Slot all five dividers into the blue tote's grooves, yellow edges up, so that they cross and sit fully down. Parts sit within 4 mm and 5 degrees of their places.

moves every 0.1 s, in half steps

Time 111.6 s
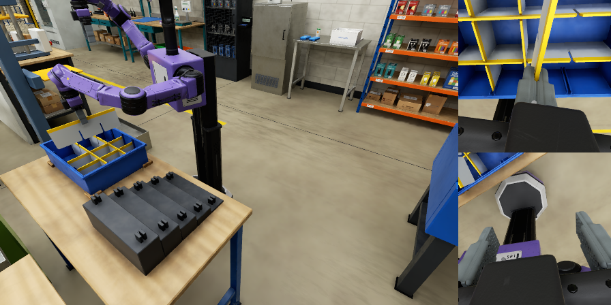C535 R330560566500600500443500582094e343542641 L331635497505600505435499576003e404595469

L417510554500468500500
L434514543500474500500
L457516526501482502500
L475516513
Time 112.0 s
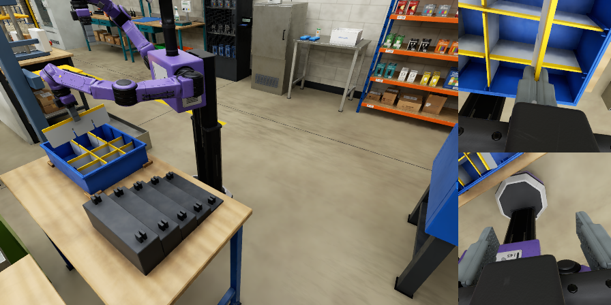C535 R330560566500600500443500582094e343542640 L316637507506600506422501562003e393594484

L489510501501496502500
hold
hold
hold
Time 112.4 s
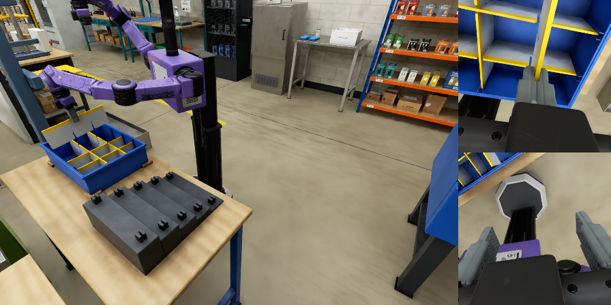C535 R330560566500600500443500582094e343542640 L314639508505600506420500560003e392594485

hold
L502504499
L502508499
L502512499
L502516499
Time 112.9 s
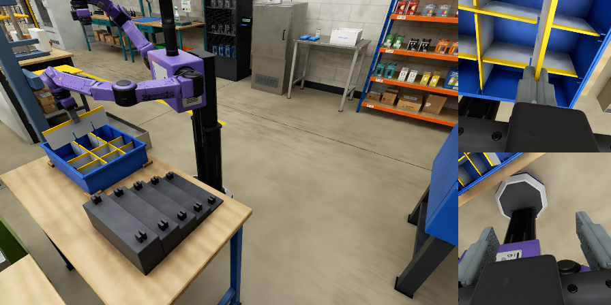C535 R330560566500600500443500582094e343542640 L314640507505600507420500560003e392595485

L500520500
L500522500
L498520496499500503500
L497520495497500504500
